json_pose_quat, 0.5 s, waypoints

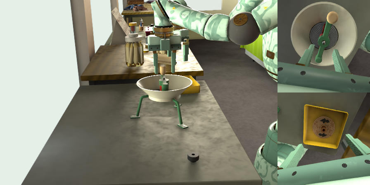R 422 -326 154, 0 0 -100, 42 -91 0, 110. L 528 -11 182, 1 0 -100, -100 6 -1, 48. Base. Camera 697 1124 494, -6 -94 -32, -100 8 -5
{"right": {"position": [0.422, -0.326, 0.154], "rotation": [0.002, -0.976, -0.216, -0.001], "gripper": 0.110}, "left": {"position": [0.528, -0.011, 0.182], "rotation": [0.002, -0.687, 0.727, -0.003], "gripper": 0.048}, "base": [0.000, 0.000, 0.000]}

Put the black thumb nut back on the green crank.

{"right": {"position": [0.422, -0.325, 0.154]}, "left": {"position": [0.512, 0.169, 0.202], "rotation": [0.001, -0.827, 0.562, -0.001], "gripper": 0.043}}
